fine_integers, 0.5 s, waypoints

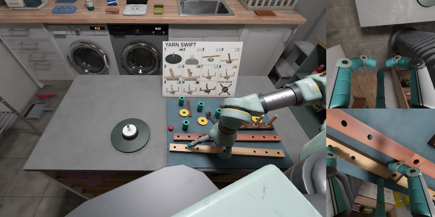R 271 -341 39, -1 0 -100, -46 -89 0, 92, tips 0 -105 133, 24 14 146, -25 14 147. L 381 318 294, 0 0 -100, 3 -100 0, 22, tips 0 19 133, 17 -10 133, -16 -10 133. Base. Head -24 50. Camera 95 -31 630, 59 -26 -77, -40 -92 0
27072,-34111,3873,30507,-7431,-92,9199,0,-10537,13330,2441,1414,14643,-2455,1428,14677,38131,31843,29422,31379,399,-4,2228,0,1887,13276,1701,-966,13276,-1641,-953,13292,0,0,0,-4126,8708

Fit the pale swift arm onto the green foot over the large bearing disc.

27050,-34092,2861,30517,-7428,-72,8284,0,-10511,13347,1541,914,14643,-1655,928,14677,38123,31824,29429,31369,398,-6,2237,0,1941,13313,1690,-950,13274,-1627,-1012,13324,-7,2,-1,-4126,8708
